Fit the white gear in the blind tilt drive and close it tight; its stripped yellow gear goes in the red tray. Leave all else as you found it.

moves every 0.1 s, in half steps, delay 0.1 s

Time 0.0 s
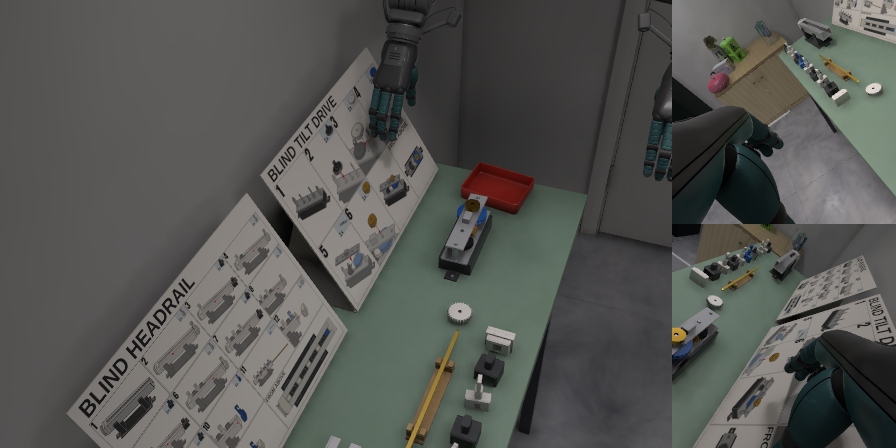C542 R515694539500600500459500409096t515488623i521606624m504606625r487607622e553664645 L613679487499600501542500591096t515512623i521394624m504394625r487393622e707640472

hold
Rm500498500
Ri498500500m500481499r500489501
Ri496500500m500456485r500458494
Ri495500500m502445462r502437467
Rm502460457r503450448
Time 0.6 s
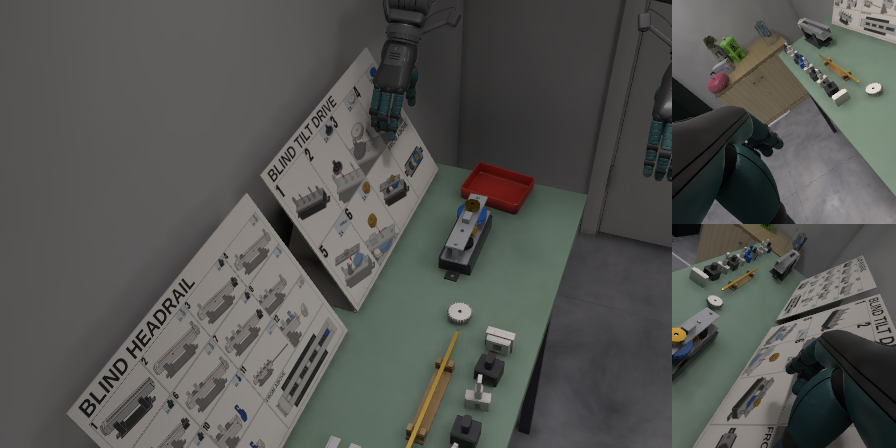C542 R515694539500600500459500409085t515488623i518605624m504571617r487576620e553664645 L613679487499600501542500591096t515512623i521394624m504394625r487393622e707640472

Ri498500500m502483470r502479458
Rr501497480
Rm500499494r500499493
Rm500500495r500500495
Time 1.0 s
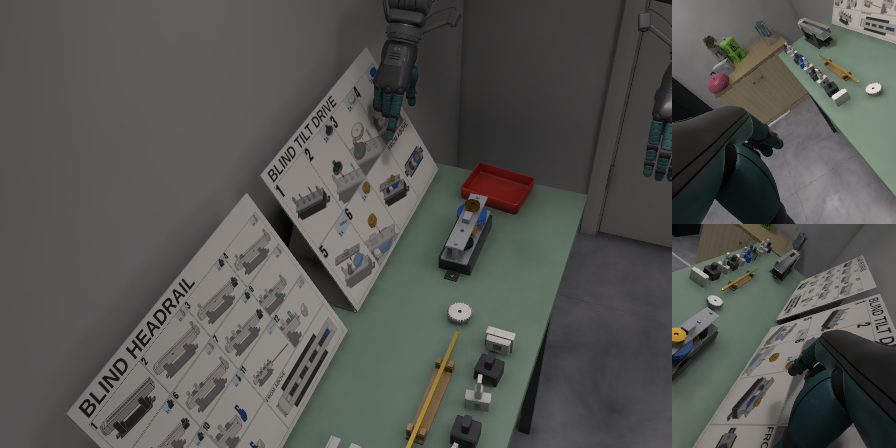C542 R515694539500600500459500409071t515488623i515605624m506543579r490540571e553664645 L613679487499600501542500591096t515512623i521394624m504394625r487393622e707640472

R500494500 L500494500
R500480500e500482500 L500480500e500482500
R500464500e500464500 L500464500e500464500
R499452499e500454500 L499452499e500454500
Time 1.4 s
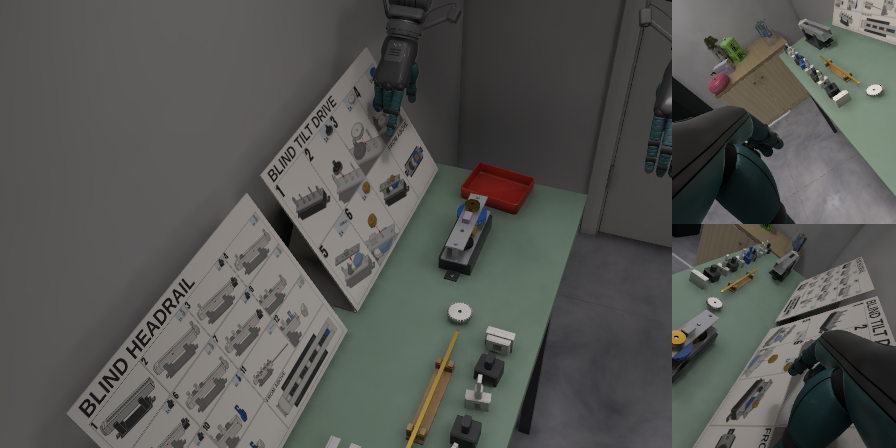C542 R515691540500600500459500409072t515488623i515605624m506543574r490540566e552663645 L613676487499600501542500591096t515512623i521394624m504394625r487393622e707639472

R500450500e499454499 L500450500e500454500
R500454500e500456500 L500454500e500456500
R500468500e501458501 L500468500e500460500
R500486500e501476501 L500486500
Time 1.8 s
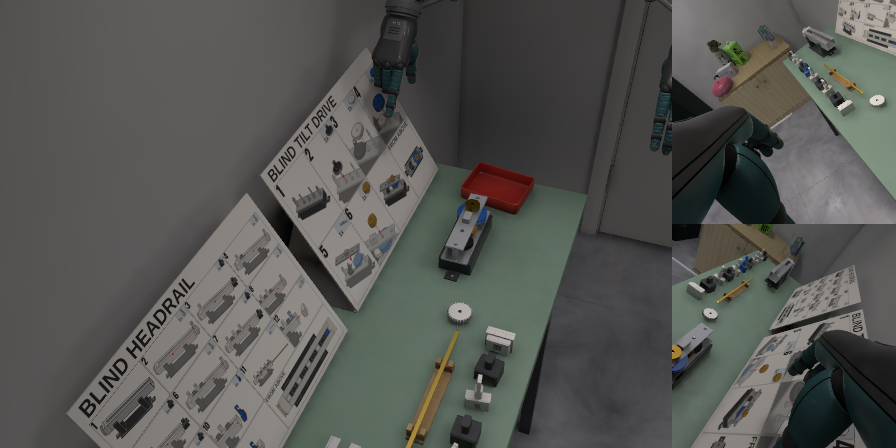C542 R515681539500600500459500409072t515488623i515606624m506543574r490540566e552653645 L613666487499600501542500591096t515512623i521394624m504394625r487393622e707629472

hold
hold
hold
hold
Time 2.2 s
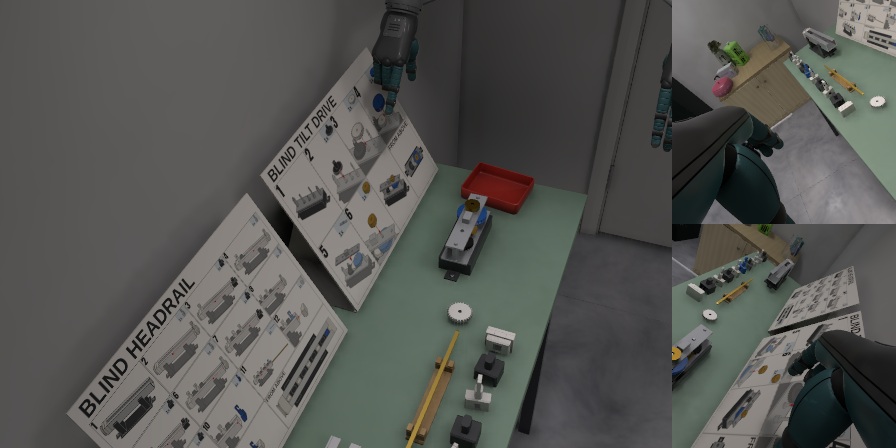C542 R515680539500600500459500409072t515488623i515606624m506543574r490540566e553650645 L613665487499600501542500591096t515512623i521394624m504394625r487393622e707626472

B500500501
B500500510
B500500526
B500500543
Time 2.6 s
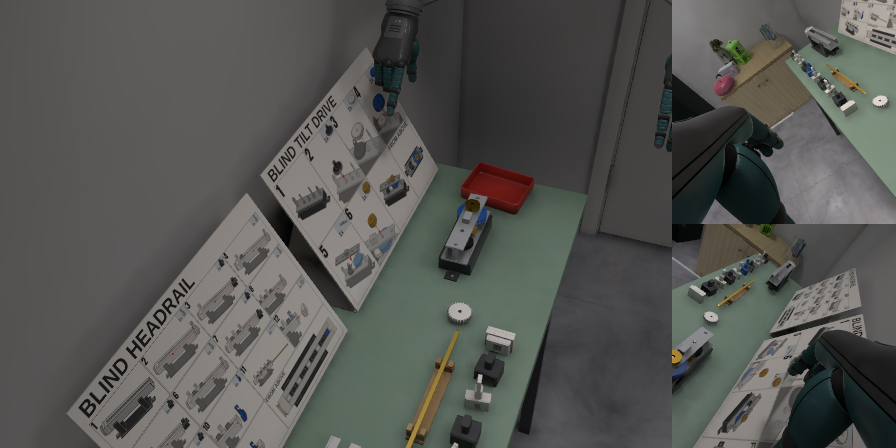C542 R516680536500600500461500408072t515488623i515606624m506543574r490540566e552650644 L615665486499600501540500592096t515512623i521394624m504394625r487393622e708626473

B500500551
B500500548
B500500535
B500500516
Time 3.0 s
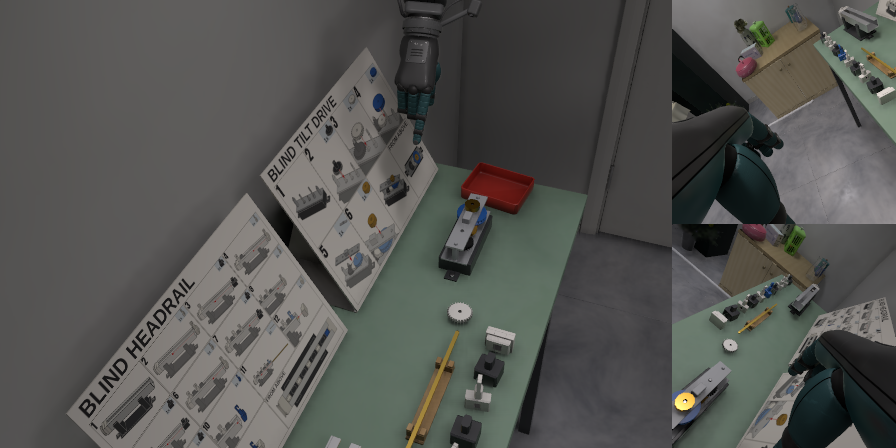C542 R525680515500600500474501403072t515488623i515606624m506543574r490540566e545650627 L629665479499600500526500596096t515512623i521394624m504394625r487393622e723626479

hold
hold
hold
hold
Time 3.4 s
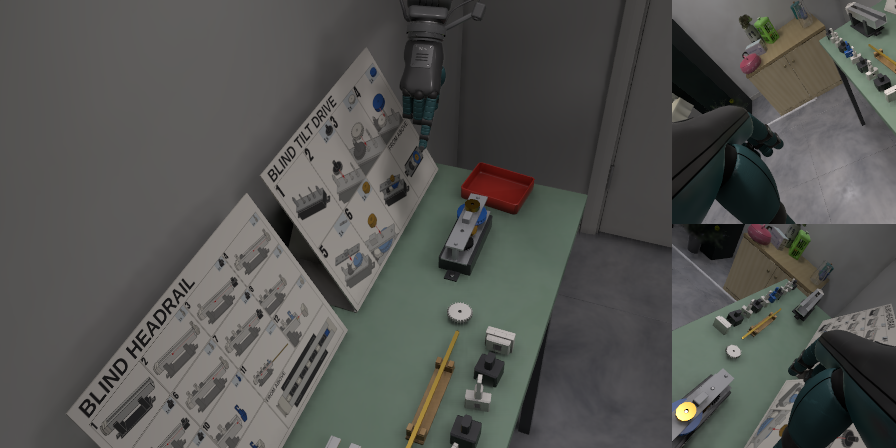C542 R525680513500600500475500403072t515488623i515606624m506543574r490540566e544650624 L631665478499600500525500597096t515512623i521394624m504394625r487393622e726626480

R509508496500514500500t500505501i500495501
R518518495500528500500t500512501i500489501
R523522495500534500500t500514501i500487501
R524522493500536500500t500513500i500486500
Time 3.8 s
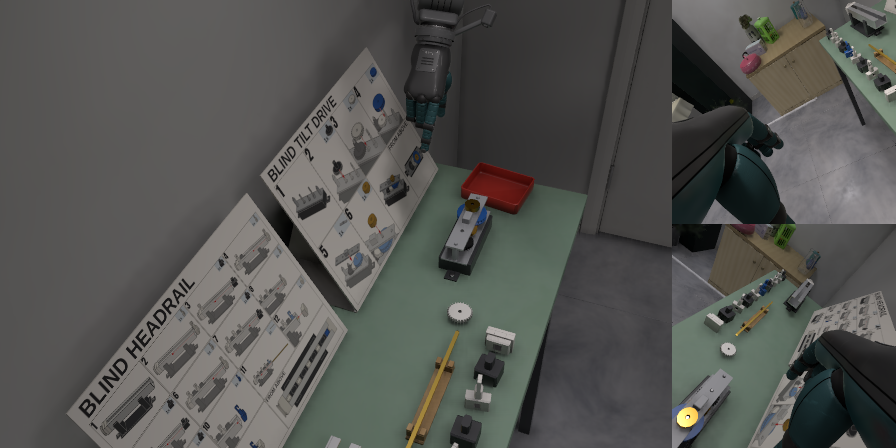C542 R528682512500600500463501407059t515496624i515597625m506543574r490540566e544651624 L631665478499600500525500597096t515512623i521394624m504394625r487393622e726626480

R523520492500536500500t500512500i500487500
R523520492500536500500t500513500i500487500
R523520492500536500500t500513500i500487500
R524520493500536500500t500511500i500495500
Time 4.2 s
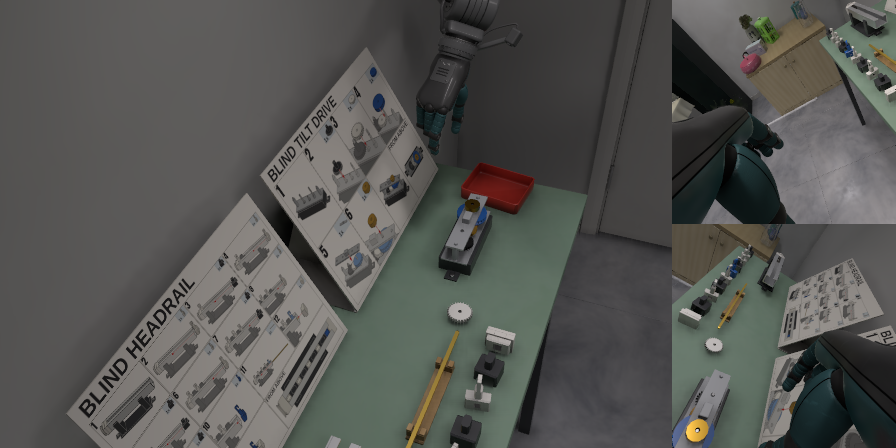C542 R534687511501600500437501423031t515514624i515578625m506543574r490540566e544653620 L631665478499600500525500597096t515512623i521394624m504394625r487393622e726626480

R523522492500536500500t500503500i500496500e491504472
R523522492500536500500t500501500i500497500
R523520492500536500500t500498500i499500500
R524522493500536500500t501512498i501489498m500500499r500500499
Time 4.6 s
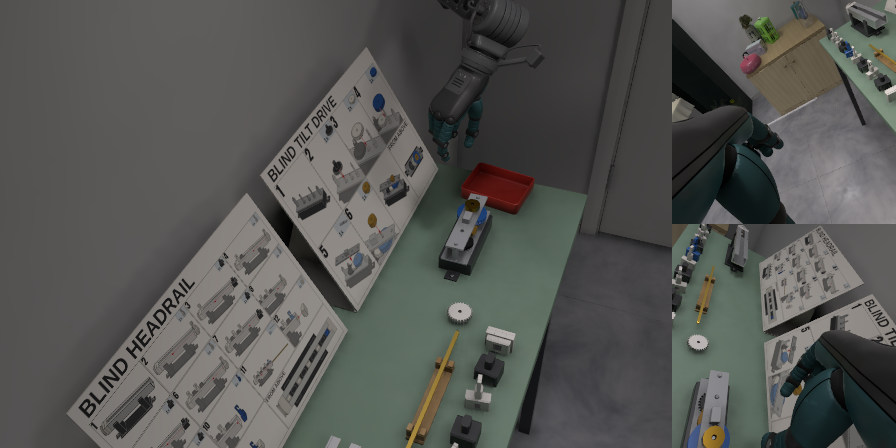C542 R538691509500600500420501440025t515519624i516574625m506543574r490540566e543654615 L631665478499600500525500597096t515512623i521394624m504394625r487393622e726626480

R524522493500534500500t500503500i500499500m500501500r500500499
R524522493500534500500t501515497i502485497m500500499r500500498
R524522493500536500500t499496501i499504501m500500501r500500501
R523522492500536500500r500500501
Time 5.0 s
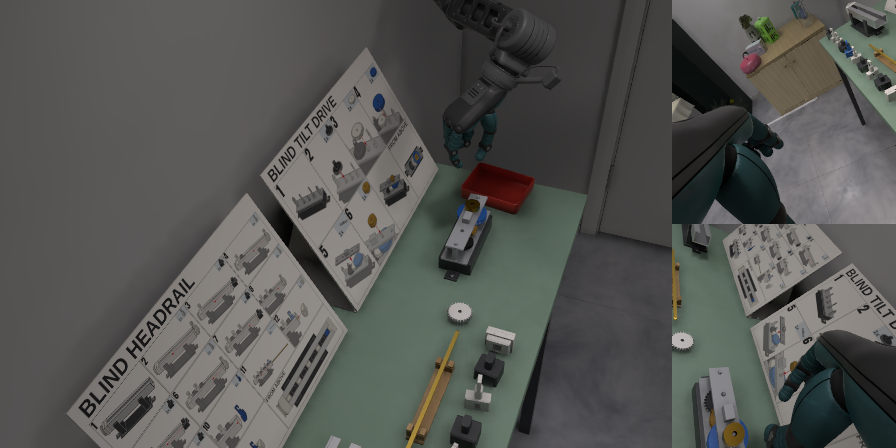C542 R543696508500600500407500463010t516529623i516564624m506544573r490540565e545661607 L631665478499600500525500597096t515512623i521394624m504394625r487393622e726626480

R523522492500536500500
R524522493503536501500
R524520493503534501500
R528518489500532500500e516518456
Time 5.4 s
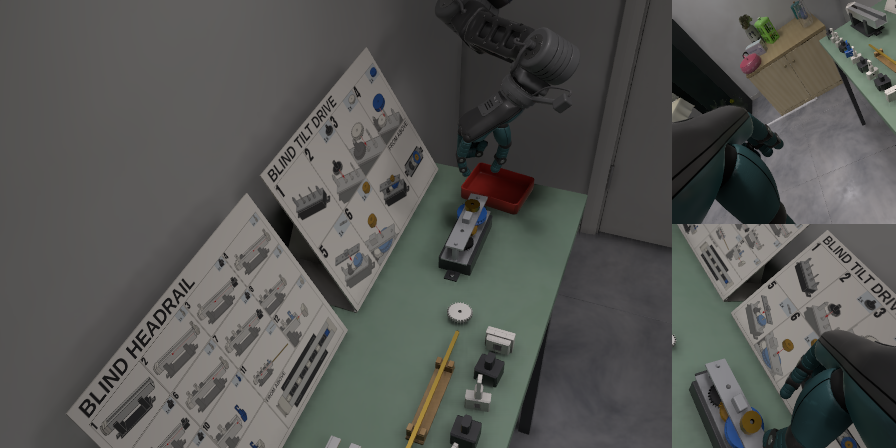C542 R548701506500600500401500490021t515521625i515572625m506543574r490540566e551670597 L631665478499600500525500597096t515512623i521394624m504394625r487393622e726626480

R532514479497524499500e458456451
R516512492498522501500e415402455
R497512507503524501500e434414465
R506514506502524499500e464444464
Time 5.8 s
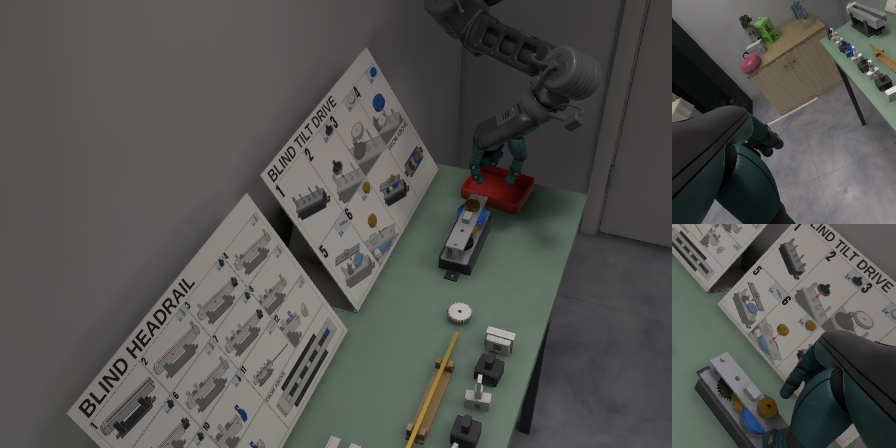C542 R553704504499600499400499509022t515521625i515572625m506543574r490540566e545663587 L631665478499600500525500597096t515512623i521394624m504394625r487393622e726626480

R524518496501528497500e473446448
R523518492501532497500e479444439
R518518491499536498500e488452441
R517518496500530500500e495468453
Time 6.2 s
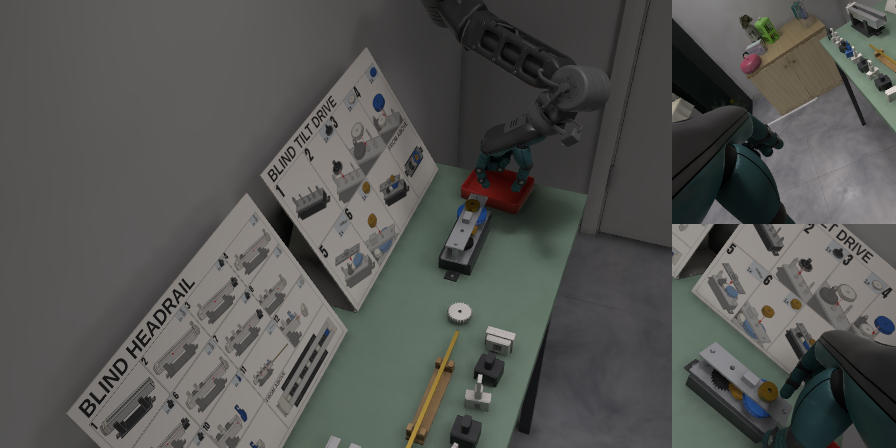C542 R557708504500600500405500531022t515521625i515572625m506543574r490540566e539651576 L631665478499600500525500597096t515512623i521394624m504394625r487393622e726626480

R511512498502516499500e499482472
Re499490491
hold
hold
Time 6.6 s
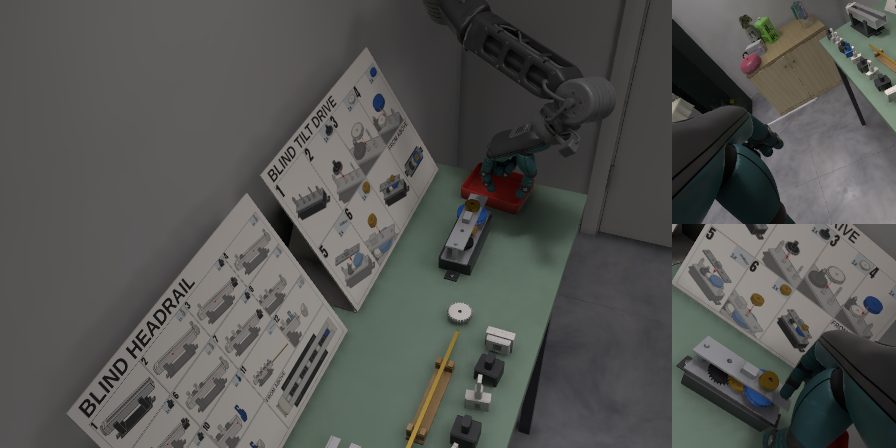C542 R558710503500600500409500541022t515521625i515572625m506543574r490540566e538646569 L631665478499600500525500597096t515512623i521394624m504394625r487393622e726626480

hold
R500500500
R494500502
R479500504
R459504508
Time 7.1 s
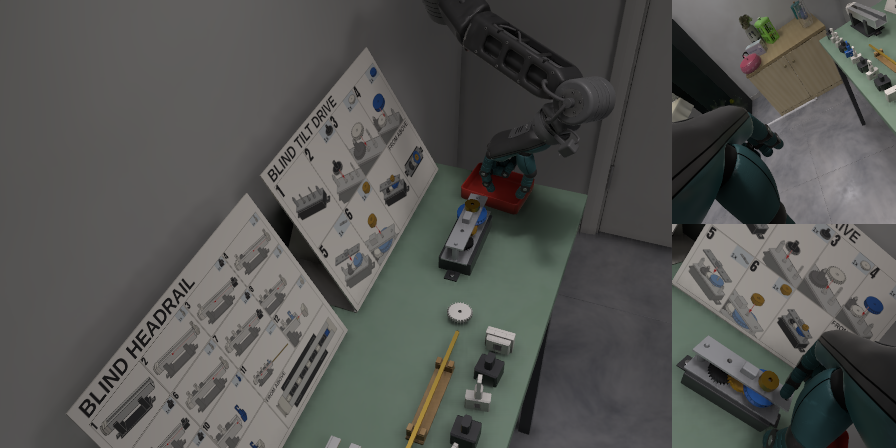C542 R558710503500600500409500541022t515521625i515572625m506543574r490540566e538646570 L631665478499600500525500597096t515512623i521394624m504394625r487393622e726626480

R443512509
R443524509
R461534506
R481538503
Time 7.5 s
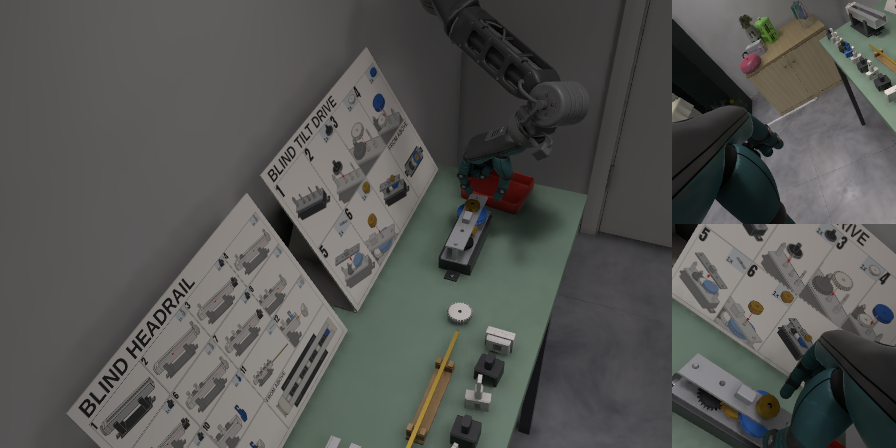C542 R548713505500600500409500541022t515521625i515572625m506543574r490540566e536643575 L631665478499600500525500597096t515512623i521394624m504394625r487393622e726626480

R494530502
R489518498498500501500
R463508495
R456502498
